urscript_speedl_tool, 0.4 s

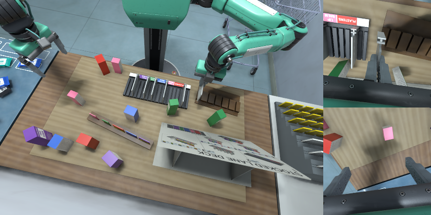R -371 474 374, 0 100 1, -41 1 -91, 110. L 226 572 366, 1 100 0, 97 -1 -24, 3. Base. Camera 728, 6 92 39, 100 -7 0

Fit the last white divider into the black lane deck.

speedl(in_tool([-0.002, 0.001, 0.001, 0.00, 0.00, 0.00]), a=5) # right
rq_move(0) # right
speedl(in_tool([-0.026, -0.240, 0.028, 0.02, 0.01, -0.08]), a=5) # left
rq_move(255) # left
set_base([0.000, 0.000, 0.000])
